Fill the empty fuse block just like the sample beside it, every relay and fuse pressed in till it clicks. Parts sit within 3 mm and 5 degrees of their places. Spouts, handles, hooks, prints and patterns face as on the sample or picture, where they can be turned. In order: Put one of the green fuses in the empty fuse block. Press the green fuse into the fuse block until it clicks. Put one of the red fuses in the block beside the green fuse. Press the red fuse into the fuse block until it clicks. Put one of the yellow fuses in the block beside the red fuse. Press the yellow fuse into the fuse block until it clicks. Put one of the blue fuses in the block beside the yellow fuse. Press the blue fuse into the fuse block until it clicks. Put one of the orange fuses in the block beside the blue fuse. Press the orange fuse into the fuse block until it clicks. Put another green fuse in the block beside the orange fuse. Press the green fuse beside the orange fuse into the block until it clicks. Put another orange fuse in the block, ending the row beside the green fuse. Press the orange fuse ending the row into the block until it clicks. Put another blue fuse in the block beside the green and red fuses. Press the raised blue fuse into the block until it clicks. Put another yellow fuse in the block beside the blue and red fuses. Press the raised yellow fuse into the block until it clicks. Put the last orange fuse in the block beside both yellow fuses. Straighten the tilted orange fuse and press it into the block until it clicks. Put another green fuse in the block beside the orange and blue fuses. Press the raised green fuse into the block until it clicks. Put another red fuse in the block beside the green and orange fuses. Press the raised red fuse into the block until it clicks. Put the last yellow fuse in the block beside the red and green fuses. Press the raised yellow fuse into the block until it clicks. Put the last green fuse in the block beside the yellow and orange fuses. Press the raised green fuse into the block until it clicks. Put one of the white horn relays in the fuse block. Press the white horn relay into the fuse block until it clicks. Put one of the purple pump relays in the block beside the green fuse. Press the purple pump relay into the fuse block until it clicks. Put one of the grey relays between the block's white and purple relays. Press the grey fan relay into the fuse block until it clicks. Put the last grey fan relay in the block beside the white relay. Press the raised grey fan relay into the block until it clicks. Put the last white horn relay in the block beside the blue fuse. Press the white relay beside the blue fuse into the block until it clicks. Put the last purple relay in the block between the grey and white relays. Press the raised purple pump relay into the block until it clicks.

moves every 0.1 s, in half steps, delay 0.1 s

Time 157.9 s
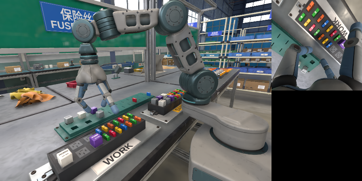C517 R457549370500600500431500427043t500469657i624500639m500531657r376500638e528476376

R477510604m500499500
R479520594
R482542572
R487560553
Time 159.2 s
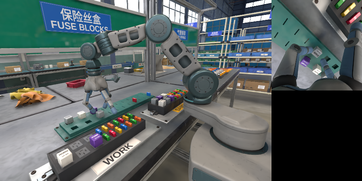C517 R452564394500600500431500428041t500470657i624500639m500530657r376500638e521482385

R500522500t500505500m500495500
R500512500t500505500m500495500
Rt500505500m500495500
R500500500t500505500m500495500
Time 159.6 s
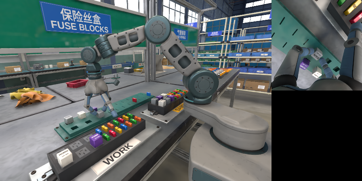C517 R452568394500600500431500428028t500477658i624500639m500524658r376500638e520483385

Rt500502499m500496498
R500496500t500505497i498500502m500490495r502500502
R500478500t500509495i494500505m500485492r506500505
R501456498i493500506m500485492r507500506
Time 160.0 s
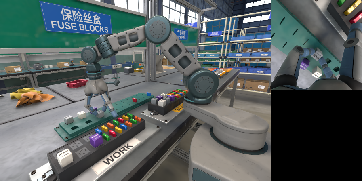C517 R452566394500600500431500428025t500478657i622500640m500522657r378500640e521482385

R502436488t500510496i493500505m500485493r507500506
R503426475i493500505r507500505
R504434455i493500505r507500505
R505452434i493500505r507500505
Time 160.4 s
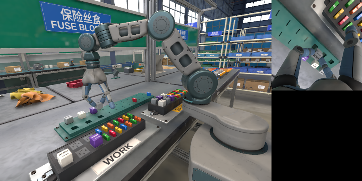C517 R452554390500600500431500428024t500479657i614500646m500522657r386500647e523480383

R506472413i493500505r507500505
R506486400i493500504r507500505
R507494392i493500504r504500502
R508498390r500500499
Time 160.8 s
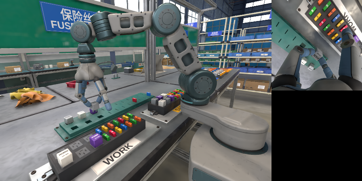C517 R453548369500600500431500428024t500479657i604500653m500522657r394500653e525476374

R508500390i495500503r497500498e498504465
R510500391e494504464
R509500393
R507504392
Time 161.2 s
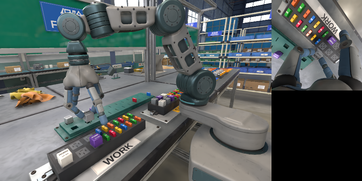C517 R455548348500600501431500428024t500479657i600500655m500522657r392500651e524476368

R506518400
R507530417
R504536448
R502536477
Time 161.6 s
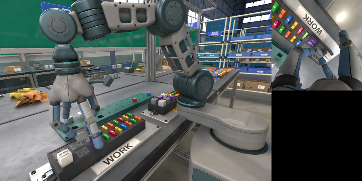C517 R456553329500600501431501428024t500479657i599500655m500522657r392500651e521477359

R500522494
R502508501
hold
hold
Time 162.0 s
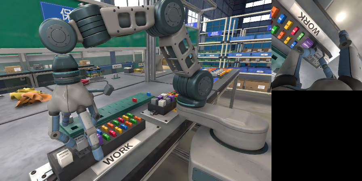C517 R456557327500600500431500428024t500479657i599500656m500522657r392500651e520478357

hold
R499506502
R499514502
R499516502
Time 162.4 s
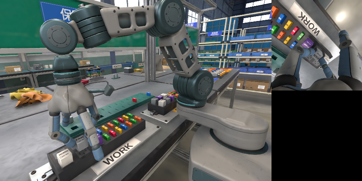C517 R456558327500600500431500428024t500479657i599500656m500522657r392500651e520478357

R500514500
R500512500
R502512501
hold
